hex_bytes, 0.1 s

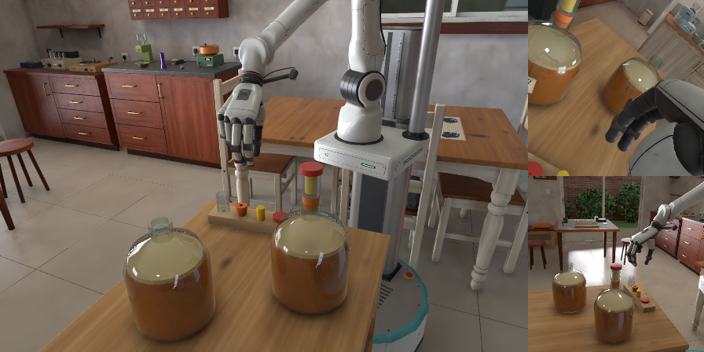R -50 392 950, 0 100 -3, -34 -3 -94, 50, tips 21 31 176, 34 102 178, 9 102 178, -14 57 94, -30 56 85. Base. Camera 1426, -2 43 90, 100 4 0

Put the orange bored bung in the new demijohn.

7797D09067F38067DCA14800800800800800800800800800800800800800800800800800800
